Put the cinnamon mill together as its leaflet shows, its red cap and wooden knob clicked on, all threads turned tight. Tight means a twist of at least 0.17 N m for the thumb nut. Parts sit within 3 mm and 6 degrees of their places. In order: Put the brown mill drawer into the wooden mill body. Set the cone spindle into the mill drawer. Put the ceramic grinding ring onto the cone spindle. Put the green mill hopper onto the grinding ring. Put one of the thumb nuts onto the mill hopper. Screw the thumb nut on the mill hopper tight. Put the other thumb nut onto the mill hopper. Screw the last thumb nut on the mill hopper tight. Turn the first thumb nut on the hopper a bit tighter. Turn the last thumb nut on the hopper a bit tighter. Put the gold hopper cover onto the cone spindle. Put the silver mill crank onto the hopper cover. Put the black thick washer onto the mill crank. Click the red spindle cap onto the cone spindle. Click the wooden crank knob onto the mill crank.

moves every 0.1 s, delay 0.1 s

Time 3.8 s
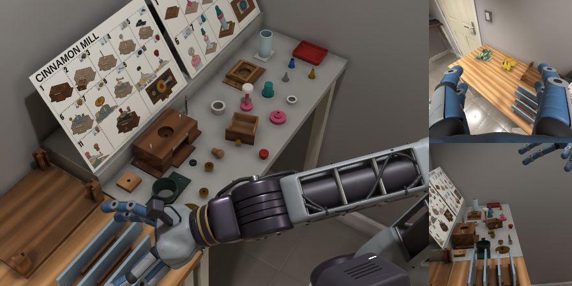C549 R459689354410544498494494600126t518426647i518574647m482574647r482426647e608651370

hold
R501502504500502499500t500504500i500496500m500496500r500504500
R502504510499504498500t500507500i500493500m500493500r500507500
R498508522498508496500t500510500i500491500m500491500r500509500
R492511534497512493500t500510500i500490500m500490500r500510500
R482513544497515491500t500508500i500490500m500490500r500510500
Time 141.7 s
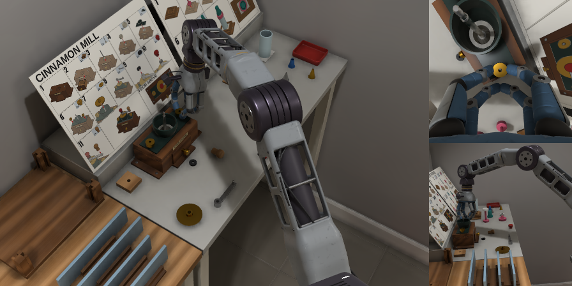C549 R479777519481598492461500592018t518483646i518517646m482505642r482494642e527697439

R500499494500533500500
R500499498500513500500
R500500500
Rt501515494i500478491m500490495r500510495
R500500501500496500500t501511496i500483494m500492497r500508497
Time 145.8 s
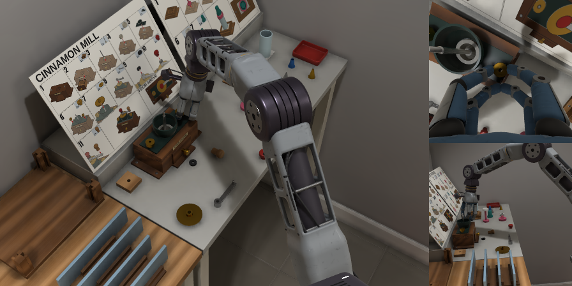C549 R479777517479598502510500599018t518483646i518517646m482506642r482495642e529689433

R499500504500479500500t500513495i500482493m500491496r500508496
R499500508500457500500t500504499i500494498m500497499r500503499
R497500510499444500500t500499500i500499500m500501500r500499500
R495500510500441500500i500501500
R493501509500440500500
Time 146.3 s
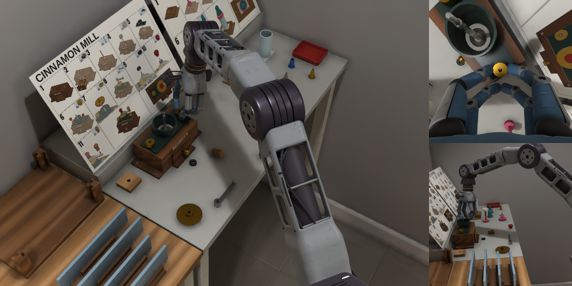C549 R479777520482598490453500588022t518481646i518519646m482507642r482493642e527696439

R491500507500440500500t500500499i500501500m500501500r500499500
R490501505500440500500t500498500i500503500m500503500r500497500
R490500503500440500500t500497500
R490500501500442500500i500502500
R490501499499447500500t500499500m500507502r500493502
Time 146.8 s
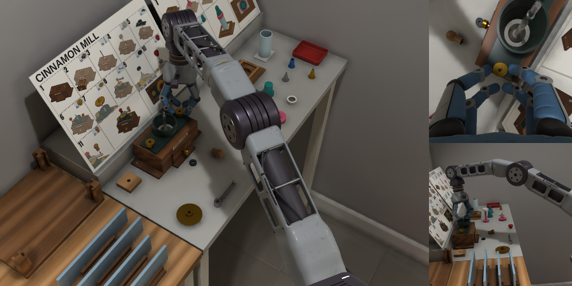C549 R475777522497598480401499512026t518479646i518521646m482510642r482491642e518715450

R494500499500467500500m500509503r500490503
R497501499500487500500m500509503r500490503
Rm500506502r500493502
Rm500504501r500496501
Rt500501500i500498500m500501501r500499501
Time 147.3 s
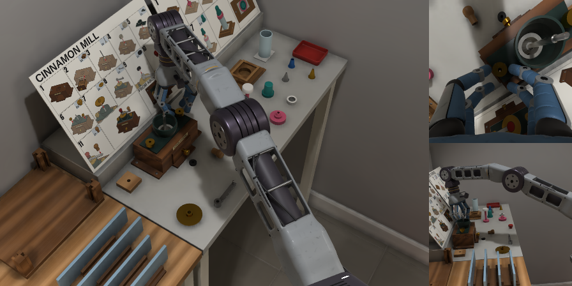C549 R473777522507598481407500462028t518477646i518522646m482521646r482479646e513722451

Rt500504500i500495500m500497501r500503501
Rm500497501
Rt500504500i500496500m500496500r500504500
Ri500496499m500496499r500504499
R500500500500501500500t500508497i500487495m500488495r500512495
R501500500500504500500t500514494i500478490m500480491r500520491
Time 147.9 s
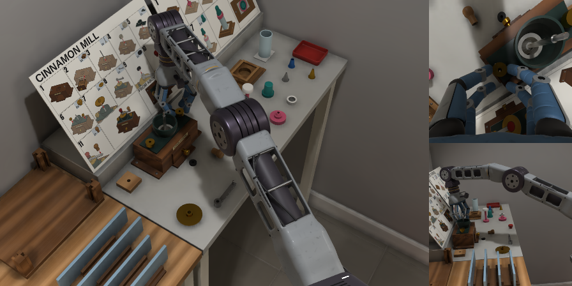C549 R473777522507598481407500462021t518481647i518518647m482517646r482483646e513722451

R504500501500520500500t500516493i500476489m500481491r500519491
R507500502500539500500t500517493i500475489m500487494r500514494
R510500501500553500500r500512495
R511499498500558500500
R511499496500560500500
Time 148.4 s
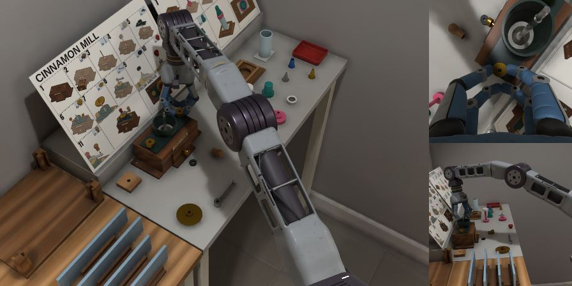C549 R475777522498598480400500509018t518482646i518516646m482506642r482495642e518716450

R510500494500561500500
R508500492500561500500
R506499490500561500500
R504500490500559500500
R502500490500553500500
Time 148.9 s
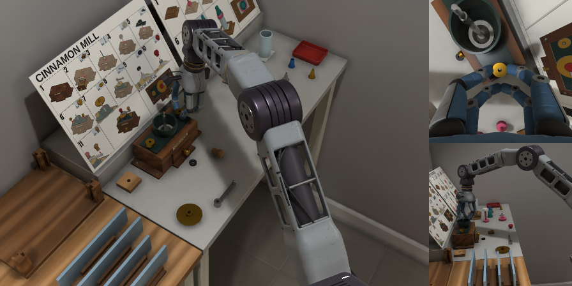C549 R479777520482598490451500587018t518482646i518516646m482506642r482495642e527697439

R500499493500533500500
R500499497500513500500
hold
hold
R499500504500478500500t500512496i500482493m500492497r500508497
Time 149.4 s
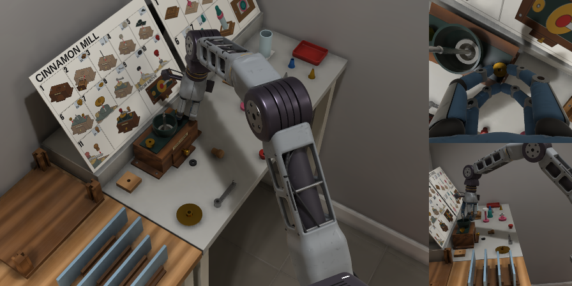C549 R479777517479598502511500599018t518482646i518517646m482506642r482495642e529689433

R498500508500456500500t500504499i500494498m500497499r500503499
R496500510499444500500t500499500i500499500m500500499r500500499
R495500510500441500500i500501500m500500499r500499500
R493501509500440500500t500500499m500501500
R492501507500440500500t500500499i500501499m500501500r500499500
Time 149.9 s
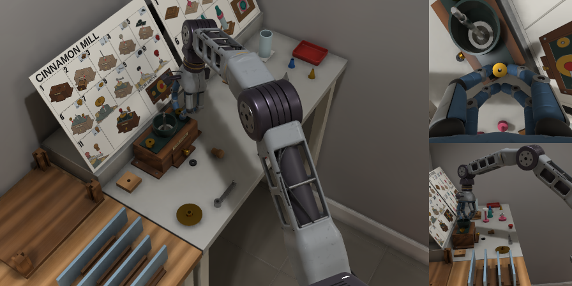C549 R478777520483598489444500583022t518480647i518518647m482507642r482493642e526700442

R490501505499440500500t500498499i500502499m500503500r500497500
R489500503500440500500t500497500i500503500
R489501501500442500500t500497500
R490500498500447500500t500499500m500507502r500493502
R495501499499467500500t500500501i500501500m500509503r500490503
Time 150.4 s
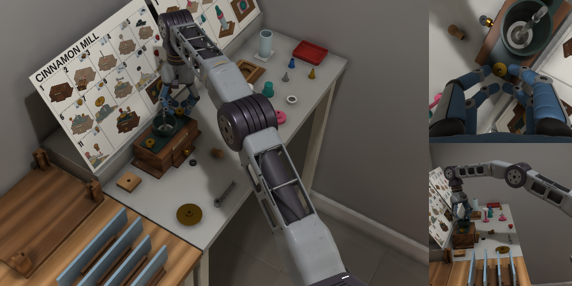C549 R474777522501598480400500491028t518477646i518521646m482510642r482491643e516719450

R498500499500487500500t500501501i500501500m500509503r500490503
R500500501500498500500m500506502r500493502
Rm500504502r500496501
R500501500r500497501
hold
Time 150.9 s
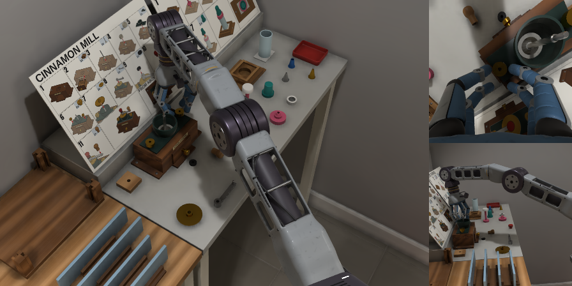C549 R472777522508598481407500462028t518478647i518522646m482521646r482479646e513723451

Rm500501500
Rt500502500i500499500m500498500r500502500
Rt500505500i500495500m500495500r500505500
Rt500505500r500505500
Rt500502500i500495500m500496500r500504500
R500500500500501500500t500504498i500495498m500495498r500505498
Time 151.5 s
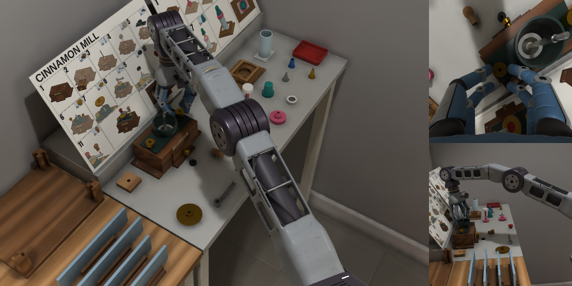C549 R473777522508598481407500462023t518480647i518520646m482519647r482481647e513722451

Rt500511495i500486494m500487494r500513494
R501500501500504500500t500517493i500478490m500479490r500521490
R504500501500520500500t500517493i500478490m500482492
R507500501500539500500t500518493i500477490r500512495
R510499500500553500500
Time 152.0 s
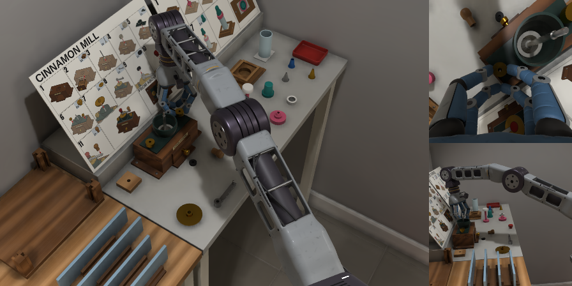C549 R473777522505598480404500473018t518482646i518517646m482506641r482494641e514721451

R510499499500558500500
R510499496500560500500
R509499494500561500500t500516493i500479491m500490495r500510495
R508499492500561500500t500515494i500481492m500492496r500508496
R506500491500560500500i500482493m500493497r500507497
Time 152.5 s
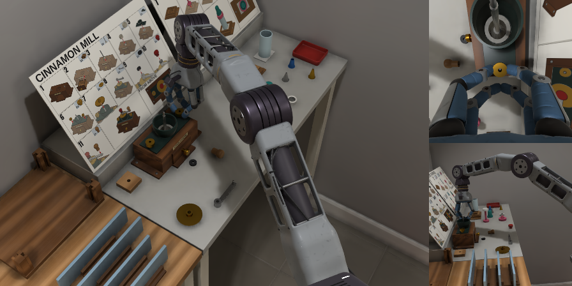C549 R478777521486598484426500567018t518482646i518517646m482506642r482495642e524705445

R504499490500559500500t501514495
R502499490500553500500i500483493r500506497
R500500494500534500500t500513495m500494497
Rt500512495i500484494m500495498r500505498
Rt500511496i500485495m500496499r500503499
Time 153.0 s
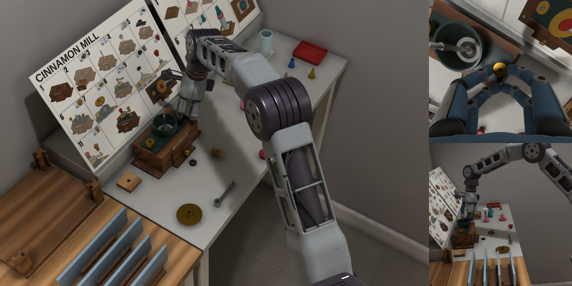C549 R479777517479598501505500600019t519483646i518518646m482506642r482494642e529690433

Ri500486495m500497499
R500500501500496500500t500508497i500490496m500498499r500502499
R499500504500479500500t500503499i500496499m500499499r500501499
R498500508500459500500t500499500i500501500m500500499r500500499
R497500510500446500500r500499500
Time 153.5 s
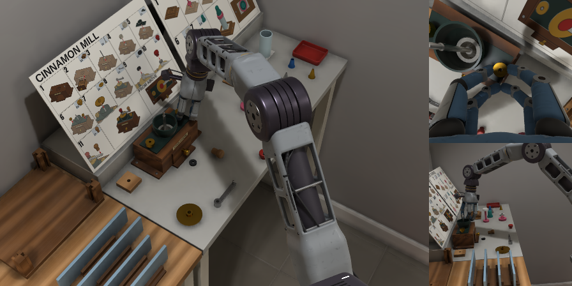C549 R479777517479598500499500600020t518482647i518518646m482507643r482493643e529691434

R495500510500441500500i500501500m500501500
R493501509500440500500t500500499m500501500r500499500
R491501507500440500500t500498499i500503499m500503500r500497500
R491500505500440500500t500496499i500503499m500504500r500496500
R490501503500440500500i500502500
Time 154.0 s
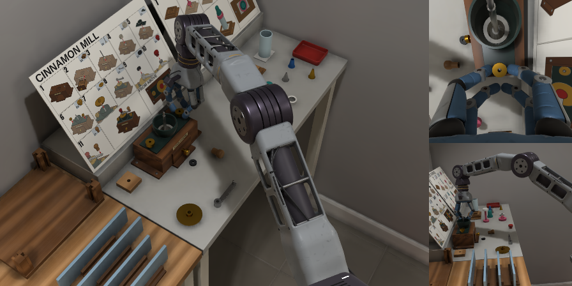C549 R477777521489598482414500552024t518479646i518520646m482508642r482492642e522708447

R489501501500442500500t500499500m500507502r500493502
R490501499500447500500m500508503r500491503
R494500499500467500500i500500501m500508503r500491503
R498500499500487500500m500506502r500494502
Ri500501500m500504501r500496501
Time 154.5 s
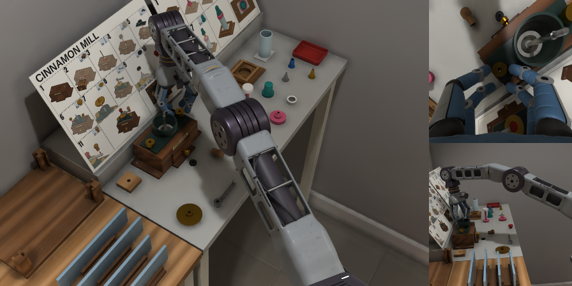C549 R472777522507598481407500464029t518477646i518522646m482518645r482482645e513722451

Rm500503501
Ri500498500m500500501r500501501
Rt500504500i500496500m500496500r500504500
Ri500496500
Ri500495500m500495500r500504500
Rt500499500i500499500m500500501r500501500
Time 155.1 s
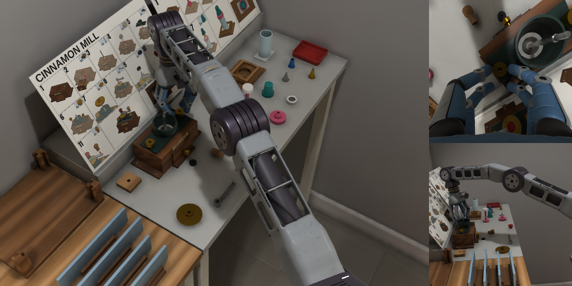C549 R473777522507598481407500462024t518480646i518520646m482519646r482481646e513722451

R500500500500501500500t500505498i500491497m500492497r500508497
R501500500499504500500t500512496i500482493m500484493r500517493
R504500501500520500500t500517494i500476489m500478489r500522490
R508500501500539500500m500485493r500516493
R510499500500553500500t500517494i500476490m500488495r500512495
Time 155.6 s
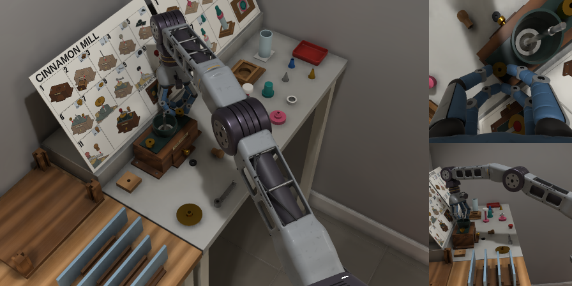C549 R473777522504598480402500481019t518482646i518517646m482506642r482495642e514721451

R511500498500558500500
R511499496500560500500
R509499494500561500500t501515494i500478490m500490495r500509495
R508500492500561500500i500477490m500489495r500511495
R506500491500561500500i500479491m500490496r500509496
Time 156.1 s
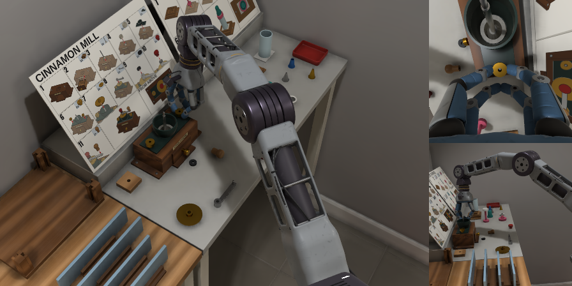C549 R478777521484598486434500575018t518482646i518517646m482506642r482495642e524704445

R504500490500559500500t500511496i500482493m500494498r500506498
R501500490500553500500t500512495i500481492m500493497r500507497
R500499494500533500500t500508497i500488495m500499499r500501499
R500500497500513500500t500509497i500486495m500498499r500502499
Ri500484494m500496498r500504498
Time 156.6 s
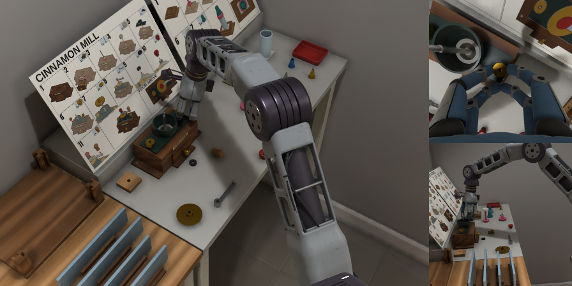C549 R479777517479598502510500600019t518482646i518517646m482507643r482494643e529690433

Rt500507498i500489496m500499500r500501500
R499500501500496500500t500506498i500490497
R499500504500479500500t500502499i500497499
R499500508500459500500t500500499i500501500m500500499r500500499
R497500510500446500500t500499500m500501500r500499500
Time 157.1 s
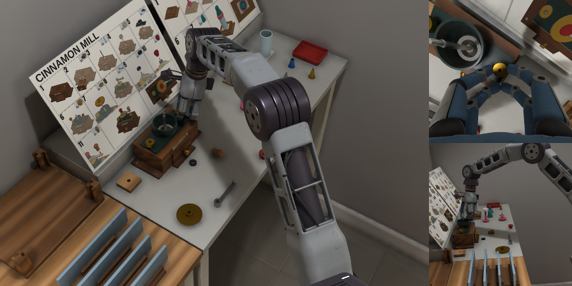C549 R479777517479598500499500600021t518482646i518518647m482507643r482493643e529691434

R495500510500441500500
R493501509500439500500t500499500i500501500m500501500r500499500
R492501507500439500500t500497500i500503500m500503500r500497500
R490500505500440500500t500497500i500503500m500504500r500496500
R489500503500440500500m500507501r500493501
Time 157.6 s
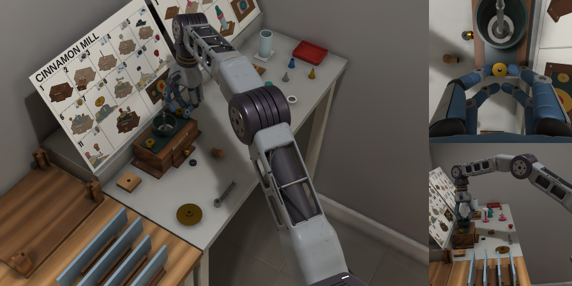C549 R476777522491598482409499542026t518478646i518521647m482509643r482491643e522708447

R489501501500442500500t500499500m500509502r500490502
R491501499499448500500t500501500m500509503r500491503
R495500499500467500500m500507502r500493502
R498500499500487500500
Rr500498501
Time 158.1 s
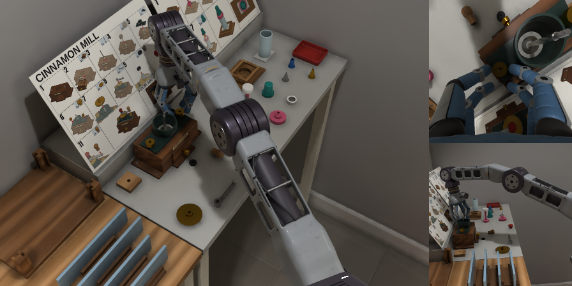C549 R473777522507598481407500462028t518478646i518522647m482520646r482480646e513722451

Rm500502501
R500500500t500501500i500498499m500499500r500501500
Rt500505500i500495500m500496500r500505500
Ri500495500m500495500
Rt500505500i500496500m500496500r500504500
Rt500503499i500495498m500496499r500505498
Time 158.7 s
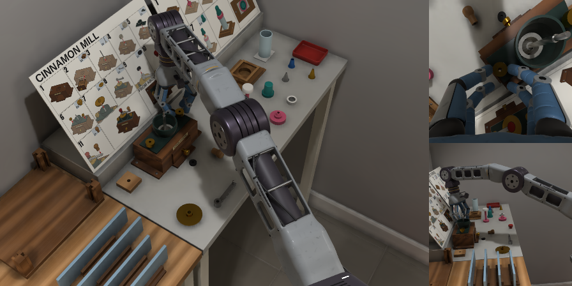C549 R473777522507598481407499462022t518481647i518519647m482519646r482482647e513722451

R500500500500501500500t500509496i500486494m500488495r500513495
R500500500500504500500t500515493i500477490m500480491r500520491
R504500501500520500500t500516493i500477490m500482492r500518492
R507500501500539500500t500518493i500476490m500487494r500513494
R510499500500553500500
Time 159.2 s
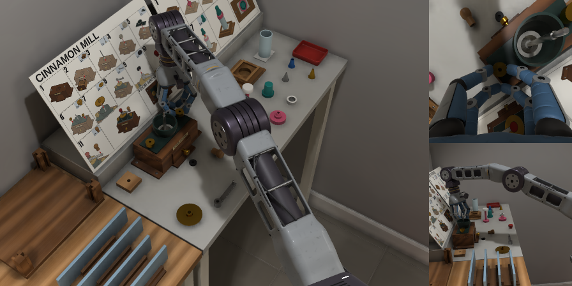C549 R473777522506598481406500467018t518482646i518517646m482506642r482495642e514721451

R511500498500558500500r500511495
R510500496500560500500m500489495
R509500494500561500500t500516494i500477491m500490496r500510496
R508500492500561500500t500515494i500479491m500491496r500508496
R506500491500561500500t501514495i500481493m500493497r500507497
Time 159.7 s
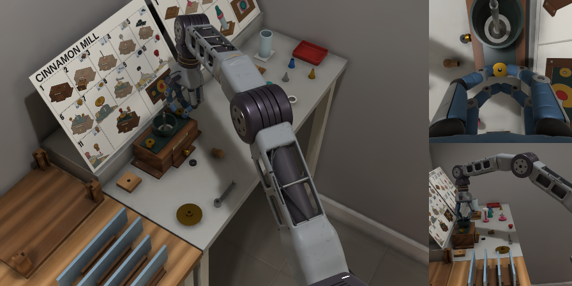C549 R478777521486598485426500567018t518482646i518517646m482506642r482495642e524704445

R503500490500559500500t501513495i500483493m500495497r500505497
R501500490500553500500t501512495i500484494m500496498r500504498
R500500494500533500500t500511496i500486495m500497499r500503499
R499500498500513500500r500502499
R499500500r500503499
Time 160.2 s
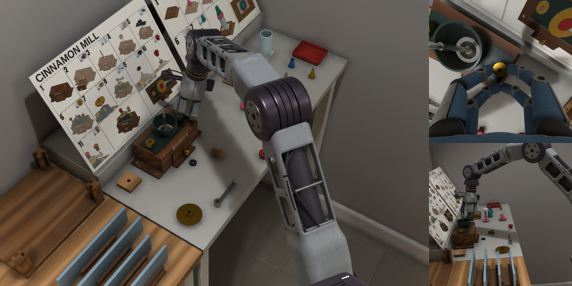C549 R479777517479598501506500600019t519482646i518517646m482507642r482494642e529690433

hold
R499500501500496500500t500508497i500489496m500498499r500502499
R499500504500479500500t500503499i500496499m500499500r500501500
R498500508500459500500t500499500i500501500m500501500r500499500
R496500510500445500500
